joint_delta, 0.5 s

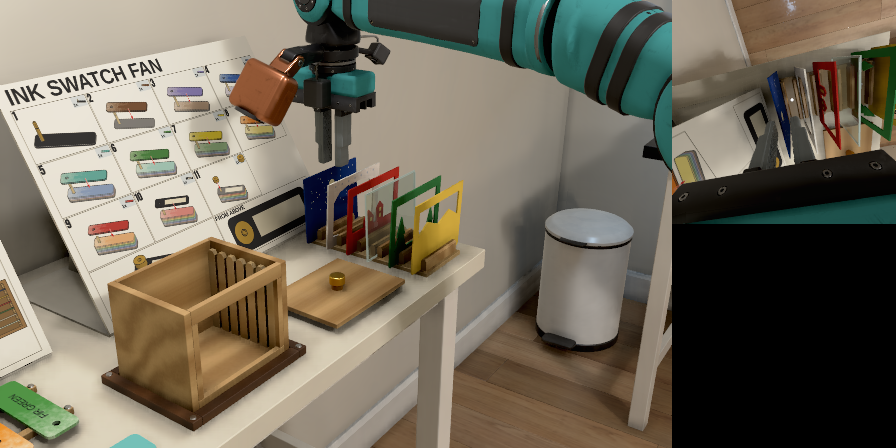R joints -7 37 51 0 91 -104, 998 117 920, 0 0 -100, -93 -37 0, 18. Camera 109 659 1247, 79 -48 -38, -53 -85 -1

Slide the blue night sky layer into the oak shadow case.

R500497524500478499500
